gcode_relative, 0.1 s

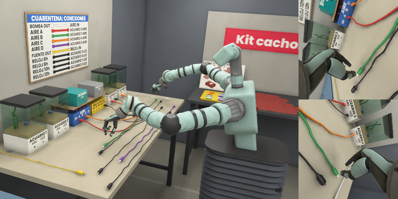R 682 -497 885, 2 -37 -93, 100 7 0, 9, tips 13 24 105, 13 55 105, 6 36 63. L 674 341 885, 2 37 -93, -100 5 0, 9, tips 12 -24 105, 13 -55 105, 6 -36 62. Base. Camera 83 1523 1501, 29 -91 -30, -94 -33 7

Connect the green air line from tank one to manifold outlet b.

T1 G91 G1 X0.3 Y-0.3 Z-0.4 A0.0 B0.0 C0.0 S8.6
T2 G91 G1 X1.7 Y0.5 Z-0.6 A0.0 B0.0 C0.0 S8.8
